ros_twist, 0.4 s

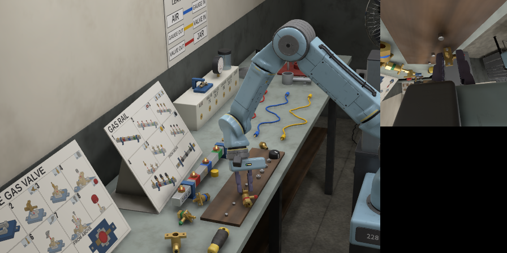R 102 -442 44, 36 21 -91, -51 86 0, 22. Base. Camera 1588 69 925, -84 -38 -39, -39 92 -5

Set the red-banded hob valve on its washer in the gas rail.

twist: {linear: {x: 0.000, y: 0.007, z: -0.008}, angular: {x: 0.00, y: 0.00, z: 0.00}}
gripper: {position: 0.001}
cmd_vel: {linear: {x: 0.000, y: 0.000}, angular: {z: 0.000}}
